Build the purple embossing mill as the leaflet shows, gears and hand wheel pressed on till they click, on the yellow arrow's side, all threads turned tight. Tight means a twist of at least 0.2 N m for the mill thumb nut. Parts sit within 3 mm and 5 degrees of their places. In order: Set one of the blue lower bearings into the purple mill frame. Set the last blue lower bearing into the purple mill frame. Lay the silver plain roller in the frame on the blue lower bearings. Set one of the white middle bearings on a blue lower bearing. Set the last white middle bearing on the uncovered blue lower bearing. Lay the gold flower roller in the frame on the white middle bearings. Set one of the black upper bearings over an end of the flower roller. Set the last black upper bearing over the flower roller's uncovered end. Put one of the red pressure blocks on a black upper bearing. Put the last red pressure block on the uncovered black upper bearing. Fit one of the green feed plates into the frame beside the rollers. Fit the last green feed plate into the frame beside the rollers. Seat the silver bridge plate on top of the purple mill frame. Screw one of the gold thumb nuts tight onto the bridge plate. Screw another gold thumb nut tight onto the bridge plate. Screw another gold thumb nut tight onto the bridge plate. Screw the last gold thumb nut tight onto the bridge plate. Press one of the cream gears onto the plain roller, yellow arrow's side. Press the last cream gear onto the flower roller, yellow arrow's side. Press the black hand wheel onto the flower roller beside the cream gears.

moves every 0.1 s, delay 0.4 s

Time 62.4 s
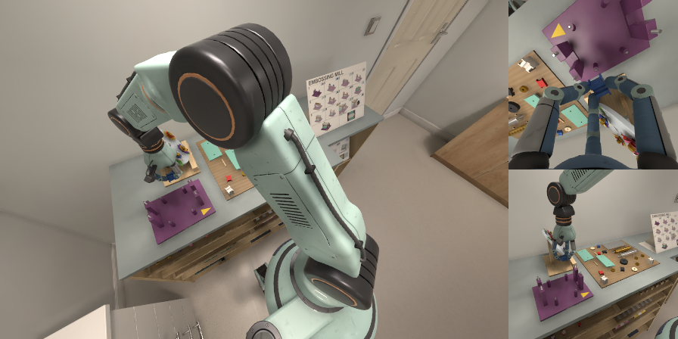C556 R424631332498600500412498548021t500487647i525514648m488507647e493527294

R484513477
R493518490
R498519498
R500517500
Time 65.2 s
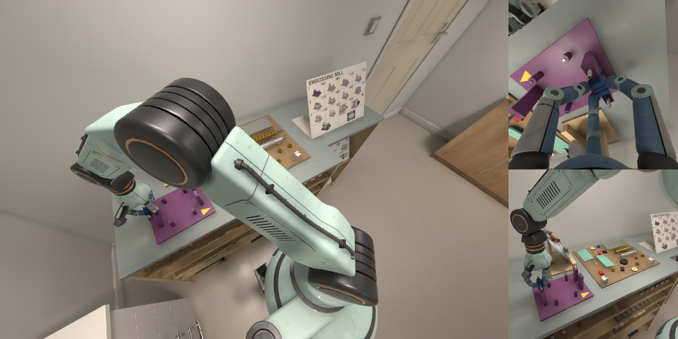C556 R406647309498600499412499547021t500487646i525514648m489507647e477538287

R500515500
R500519500
R500518500
R500518500
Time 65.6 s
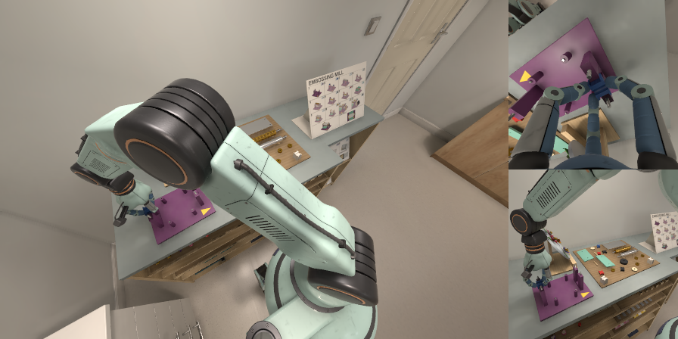C556 R405647309498600499412499547021t500487646i525514648m488507647e477538287

R500518500500501501500
R500518500
R500517500
R500514500
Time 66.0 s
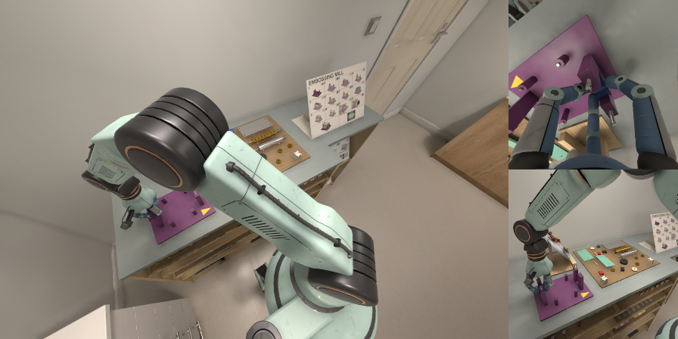C556 R406655309498600498412499547021t500487646i525514648m488507647e475541288

R500509500
R500504500
hold
hold
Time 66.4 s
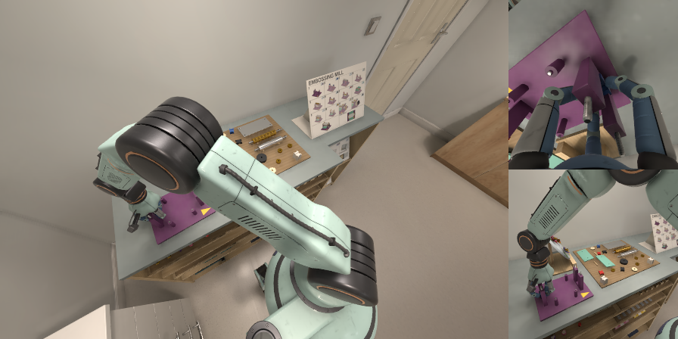C556 R406663308497600498412499548021t500487646i525514648m488507647e472545289

Rt500496499i504503500m497502500
Ri504502500
Rt500496499
Rt500495500i504502500m497502500
Rt500494501i502501500m497502500
